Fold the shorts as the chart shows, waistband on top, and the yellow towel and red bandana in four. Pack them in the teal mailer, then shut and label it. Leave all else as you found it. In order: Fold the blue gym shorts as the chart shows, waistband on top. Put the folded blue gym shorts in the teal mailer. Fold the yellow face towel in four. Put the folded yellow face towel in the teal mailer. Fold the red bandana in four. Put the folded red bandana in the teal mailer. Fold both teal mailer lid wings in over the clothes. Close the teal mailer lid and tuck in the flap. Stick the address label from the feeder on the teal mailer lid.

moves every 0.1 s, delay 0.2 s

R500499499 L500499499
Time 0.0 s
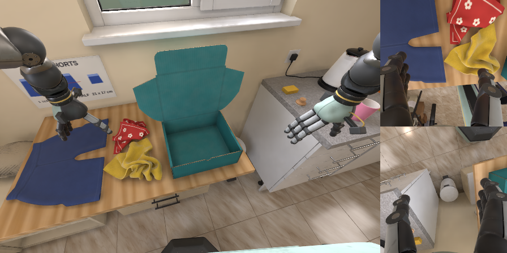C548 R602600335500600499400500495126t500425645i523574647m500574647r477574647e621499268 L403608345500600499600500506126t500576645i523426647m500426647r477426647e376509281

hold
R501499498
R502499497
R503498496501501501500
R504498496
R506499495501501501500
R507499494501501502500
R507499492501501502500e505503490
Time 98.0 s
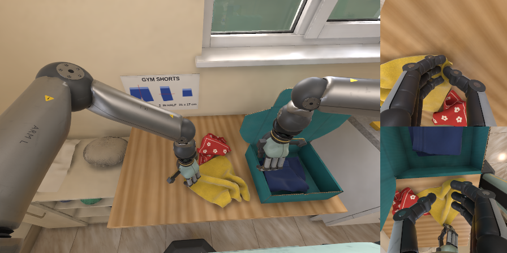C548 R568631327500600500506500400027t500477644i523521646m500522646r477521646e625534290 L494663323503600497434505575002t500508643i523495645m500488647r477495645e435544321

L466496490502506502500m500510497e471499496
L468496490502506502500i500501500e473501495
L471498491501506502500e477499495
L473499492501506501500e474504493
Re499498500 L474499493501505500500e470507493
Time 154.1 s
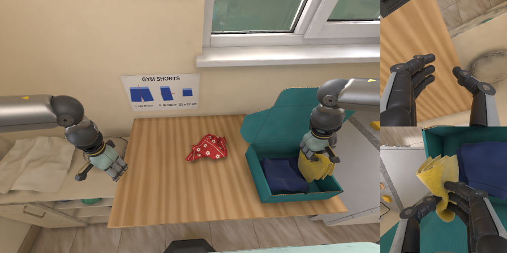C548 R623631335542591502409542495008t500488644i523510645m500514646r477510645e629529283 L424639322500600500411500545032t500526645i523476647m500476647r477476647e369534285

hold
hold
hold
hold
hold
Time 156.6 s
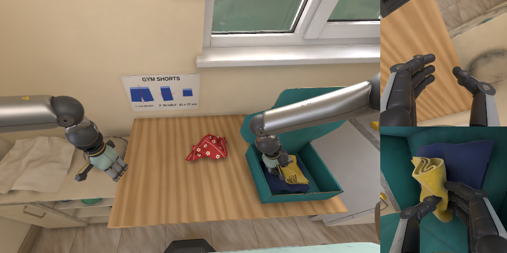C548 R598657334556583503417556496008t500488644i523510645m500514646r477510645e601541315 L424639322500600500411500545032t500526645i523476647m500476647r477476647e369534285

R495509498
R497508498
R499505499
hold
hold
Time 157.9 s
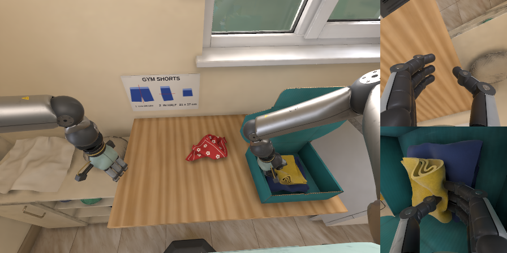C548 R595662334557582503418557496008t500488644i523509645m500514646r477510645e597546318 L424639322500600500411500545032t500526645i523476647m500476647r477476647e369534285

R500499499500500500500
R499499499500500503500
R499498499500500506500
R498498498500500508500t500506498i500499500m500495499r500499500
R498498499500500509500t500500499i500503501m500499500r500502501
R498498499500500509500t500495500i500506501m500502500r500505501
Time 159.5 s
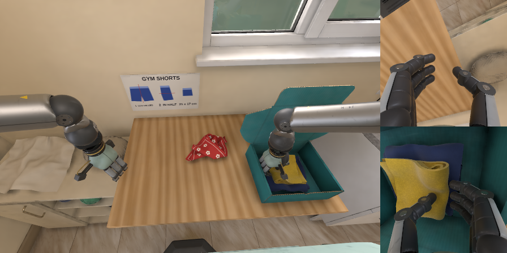C548 R591660333525597501403525495026t500477645i523520647m500521647r477520647e620544300 L423638322500600500411500545032t500526645i523476647m500476647r477476647e369534285

hold
Rm500502500
Rr500501500
hold
R500499499
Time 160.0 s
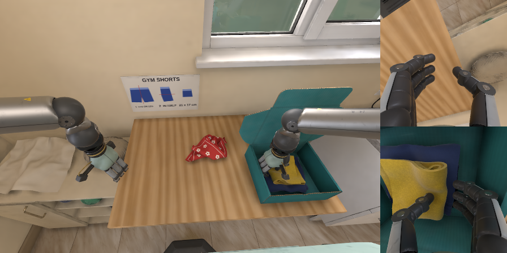C548 R590662333517598501402517495035t500473645i523526647m500525647r477525647e624548295 L424640322500600500411500545032t500526645i523476647m500476647r477476647e369535286

R500499499500500504500
R500499499499500510500m500501500e515507481
R500499499499500514500
R500500498499500516500
R498501499500499516500
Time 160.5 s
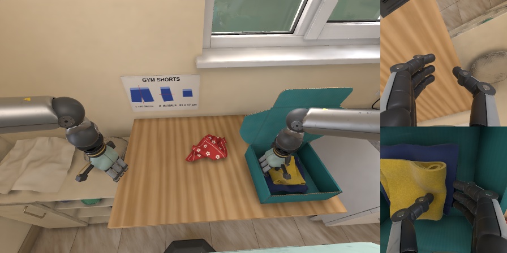C548 R590662333510599500401510495036t500472645i523526647m500526647r477526647e627548291 L424640322500600500411500545032t500526645i523476647m500476647r477476647e369535285

R496502499500499515500
R495503500499500513500
R495503499499500511500
R496502499500500507500
hold
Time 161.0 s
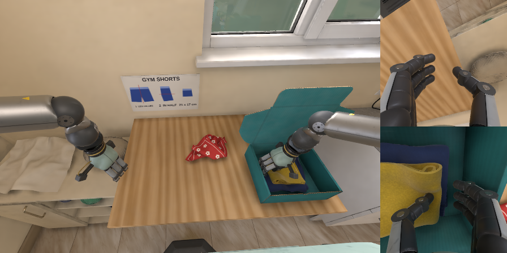C548 R588663333482598499402482495037t500472645i523526647m500527647r477526647e633551281 L423640322500600500411500545032t500526645i523476647m500476647r477476647e369534285

R500495499
R501488499
R501486499
hold
hold
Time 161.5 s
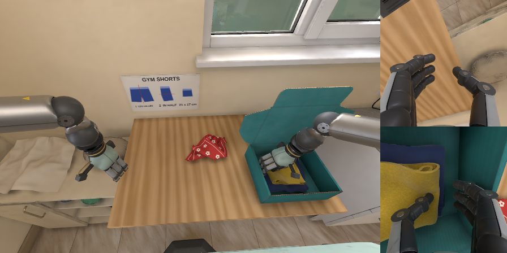C548 R587661333476597499403476495037t500472645i523526647m500527647r477526647e634551278 L424640322500600500411500545032t500526645i523476647m500476647r477476647e369534285

hold
hold
hold
R500482498500498498500
R500466498500497496500
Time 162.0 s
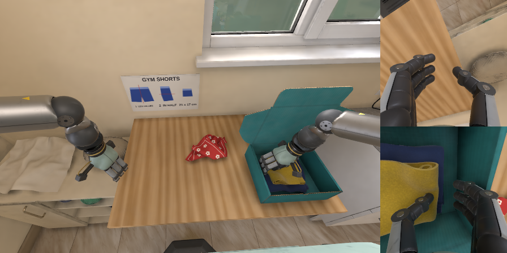C548 R588659333476597499403476495037t500472645i523526647m500527647r477526647e635551277 L423640322500600500411500545032t500526645i523476647m500476647r477476647e369534285

R500462498501497496500
R499466498501496496500
R499472498500496495500
R498479499500496495500t500501500i500499500m500499500
R493485499500494496500e496490510
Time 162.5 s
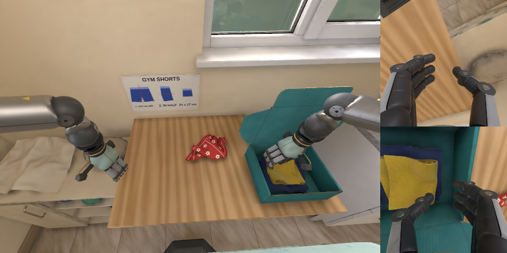C548 R588643333483599499402483489037t500472645i523526647m500527647r477526647e636547275 L424640322500600500411500545032t500526645i523476647m500476647r477476647e369534286

R486489499500492496500m500498500r500499500
R476492500501491496500t500501500
R467493500501491496500t500502500i500499500r500498500
R460493500501491497500
R454494500501491497500i500498500m500499500e475490536
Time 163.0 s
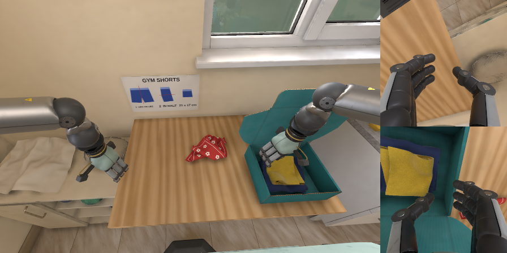C548 R580638333491600498404491475034t500473645i523525647m500525647r477525647e633544281 L423641322500600500411500545032t500526645i523476647m500476647r477476647e369535286

R453495500501491497500r500499500e470489538
R454495500501491497500t500501500m500498500r500499500e467489537
R456496499501491497500e463484535
R460497499502491497500t500502500i500499500r500498500e463484531
R467497500501492498500m500499500e469491524
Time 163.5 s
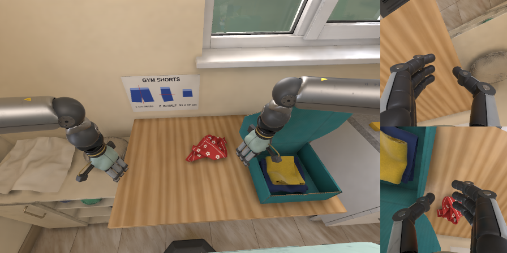C548 R556635334498600499409497459031t500475645i523524647m500524647r477524647e619538299 L424640322500600500411500545032t500526645i523476647m500476647r477476647e369535285

R472498500500494500500t500502500i500498500m500499500e474495518
R475499500500494500500m500499500r500499500e478498515
R478498500500495500500
R487499499500497501500
R496499499
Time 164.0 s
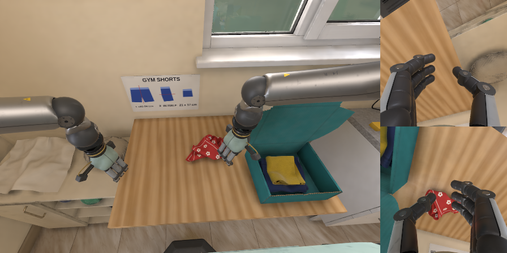C548 R539634335501600500415500447028t500477645i523522647m500522647r477522647e603533312 L424640322500600500411500545032t500526645i523476647m500476647r477476647e369535285

hold
hold
hold
hold
R492501509500493500500
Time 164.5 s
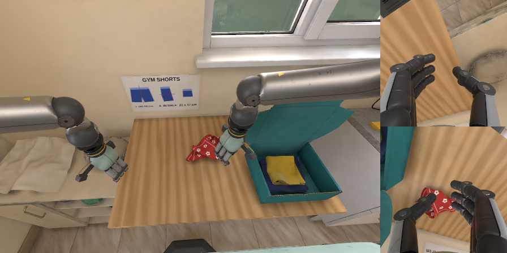C548 R537633335500600500416500445027t500477645i523521647m500522646r477522647e601533314 L424640322500600500411500545032t500526645i523476647m500476647r477476647e369535285

R484502519500486500500
R481503524500484499500
R482503523501484500500
R483504522501484500500
R486505521501485500500
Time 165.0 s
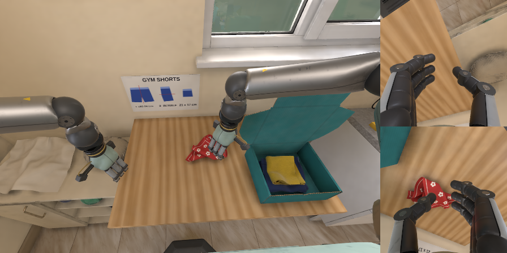C548 R530635344500600500428500430027t500477645i523521647m500522646r477522647e594533317 L424640322500600500411500545032t500526645i523476647m500476647r477476647e370535285

R488506520500485500500
R489506521500484500500e476500508
R492506521501484500500
R494506521501484500500
R496508519500485501500
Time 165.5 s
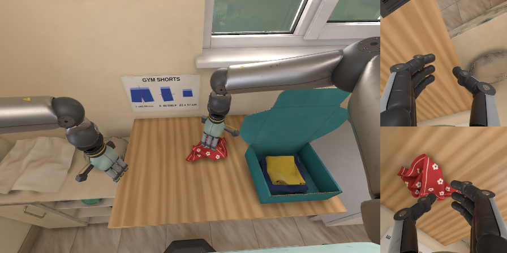C548 R523638356501600499453500412027t500477645i523521647m500522646r477522647e581534322 L424640322500600500411500545032t500526645i523476647m500476647r477476647e369535285

R497509519500486501500
R498510519501487500500
R498510519501487500500
R498511518501487500500
R498513518501486500500
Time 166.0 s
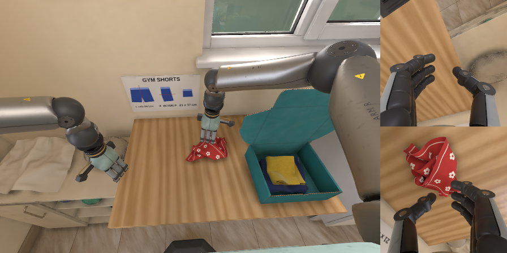C548 R521644367500600500479500402027t500477645i523521647m500522646r477522647e572536325 L424640322500600500411500545032t500526645i523476647m500476647r477476647e369535285

R499514518501486500500
R499514518501487500500
R499515516500487500500e480518503
R500515514500487500500e481519502
R500509508501492500500e488512501
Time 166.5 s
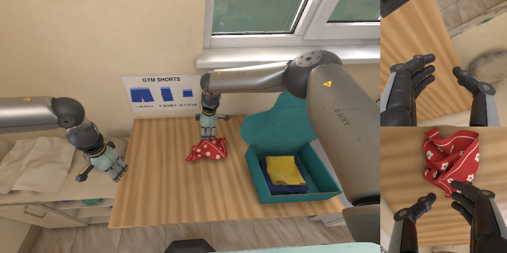C548 R520652378500600500504500400027t500477645i523521647m500522646r477522647e563541327 L424640322500600500411500545032t500526645i523476647m500476647r477476647e370535285

hold
hold
hold
R501499499
hold
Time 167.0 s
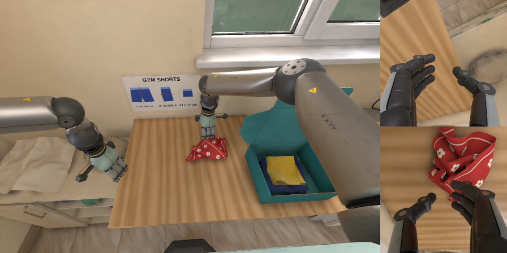C548 R519655381500600500514500401027t500477645i523521647m500522646r477522647e558546327 L424640322500600500411500545032t500526645i523476647m500476647r477476647e370535285

R501505500498499500500t500499500i500501500m500501500r500501500
R501514502495496499500e477523500
R500518503494494499500t500498500i500502500m500502500r500502500e469532499
R499518502494494499500e462534496
R501517500494494498500t500497500i500503500m500502500r500503500
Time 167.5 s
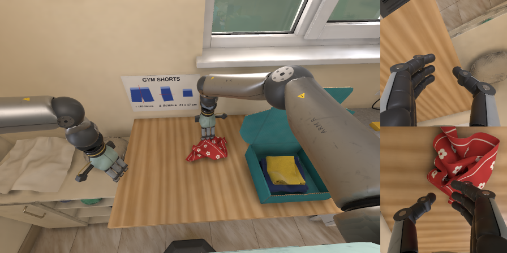C548 R519659382501600495518495402028t500476645i523522647m500523647r477522647e554549328 L424640322500600500411500545032t500526645i523476647m500476647r477476647e369534285

R501516498493494498500r500502500
R499509498495496499500
R498505497499498500500m500501500e481520491
R503506496e496511496
R504507496e500506499
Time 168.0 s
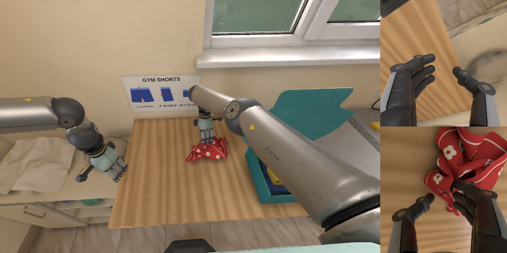C548 R519667383504599484527484405033t500473645i523525647m500525647r477525647e533567322 L424641322500600500411500545032t500526645i523476647m500476647r477476647e370535285

R504504496t500502500i500499500m500499500r500499500e501503500
R503501495t500505498i500497499m500498499r500497499
R502499494t500502500i500498500m500499500r500498500
R502499494t500504500i500496500m500496500r500496500
Rt500502500i500499500m500499500r500499500
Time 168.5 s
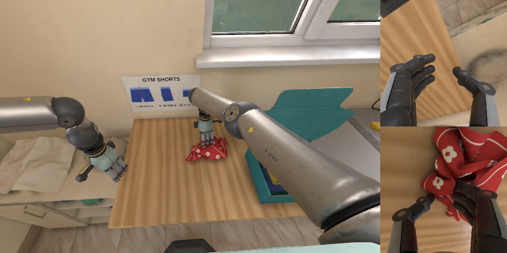C548 R519670382504599485527484405031t500475645i523524647m500524646r477524646e533570322 L424640322500600500411500545032t500526645i523476647m500476647r477476647e370535285

Rt500506498i500497499m500497499r500497499
Rt500501500i500498500m500498500r500498500
Rt500502500i500499500m500499500r500499500
Rt500504499i500497500m500498500r500498500
Rt500509497i500495499m500496499r500495499
R502498496
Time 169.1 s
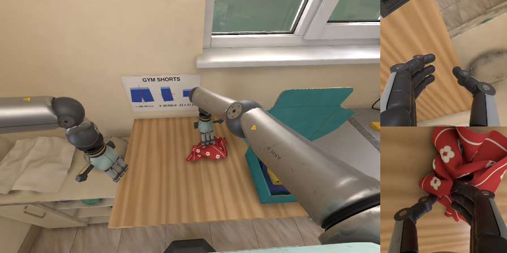C548 R519670381504599485527484405024t500479644i523520646m500521646r477520646e534569322 L424640322500600500411500545032t500526645i523476647m500476647r477476647e370535285

R503498495t500505499
Rt500501501r500499500
Rt500498501
R502499496t500497502i500500501m500500501
Rr500501501
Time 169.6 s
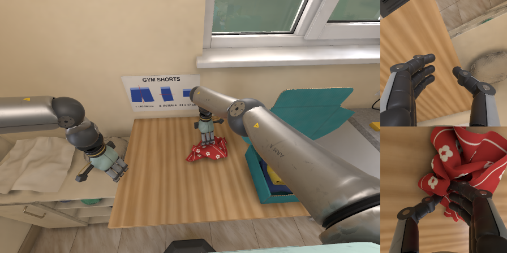C548 R520670381504599485527484405013t500486643i523516646m500517645r477516646e535568323 L424640322500600500411500545032t500526645i523476647m500476647r477476647e370535285

Rt500497502i500501501
Rt500498501
R501500496
R500501494i500499500r500499500
R501501493
R502500494t500504499i500498500m500498500r500498500
Rt500508497i500496499m500496499r500496499
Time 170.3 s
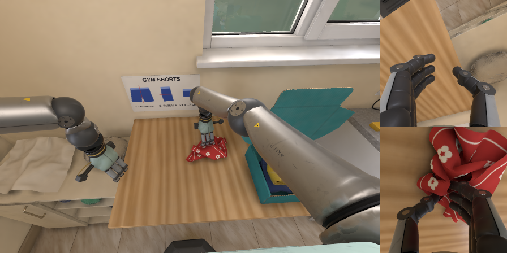C548 R519670380504599485527484405017t500483645i523516647m500517646r477517646e536568323 L424640322500600500411500545032t500526645i523476647m500476647r477476647e370535285

R503498495t500510496i500495498m500495498r500495498
Rt500509497
Ri500497499m500497499r500497499
Ri500498500r500498500
R502498497i500498500m500498500r500498500
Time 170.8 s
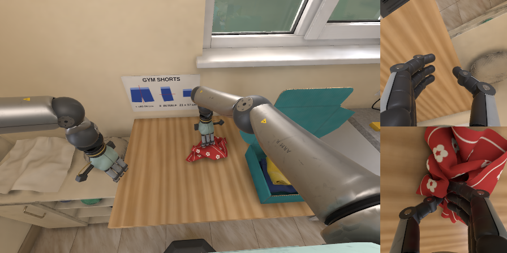C548 R520670379504599485527484405004t500491642i523511645m500513645r477512645e539567324 L424640322500600500411500545032t500526645i523476647m500476647r477476647e370535285

R502498496t500502500i500498500m500497500r500498500
Ri500498500
R502498497t500503500r500498500
Rt500503499i500498500m500497500
Rm500496499r500498500
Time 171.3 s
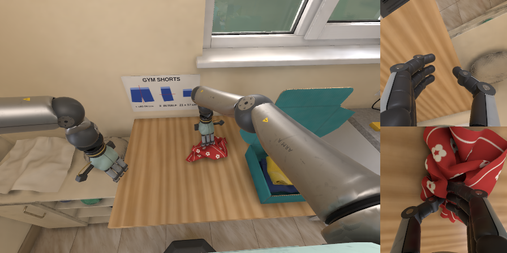C548 R520670378504599485527484405001t500493642i523509645m500512645r477509645e540566324 L424640322500600500411500545032t500526645i523476647m500476647r477476647e370535285

Rt500504499i500498500
Rm500495499r500498500
hold
Ri500498500
Rt500505498m500494498r500499500
Ri500498499r500499500
Ri500498499
Rm500493498r500499500
hold
R502496495501500500500
R501490494503500501500t500505498
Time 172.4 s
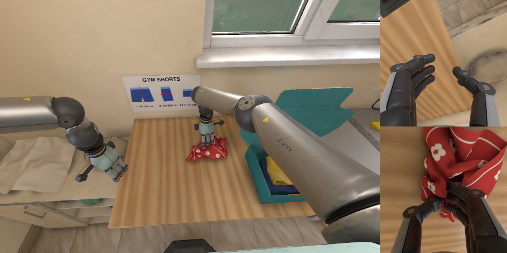C548 R520670378504599485527484405000t500494642i523505645m500512646r477506645e540566324 L424640322500600500411500545032t500526645i523476647m500476647r477476647e370535285

R501486494503500501500
R501486494503500501500r500499500
R500487494503500501500i500499500
R499487495503500502500
R499488495503500502500t500506498e516495501
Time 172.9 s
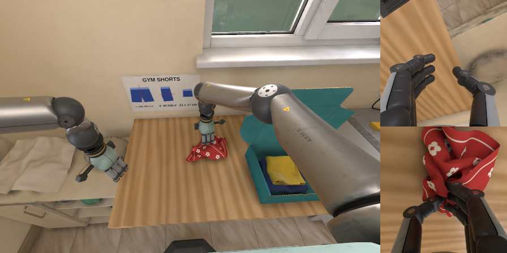C548 R520666377504599489527489404000t500495643i523505644m500512647r477505645e551560327 L424640322500600500411500545032t500526645i523476647m500476647r477476647e370535285

R501488495503500501500i500499500e515497500
R501492497m500492498e507497499
R501496498501500500500r500499500e500499500 Le501500502
Rt500506497
Ri500498500m500491497
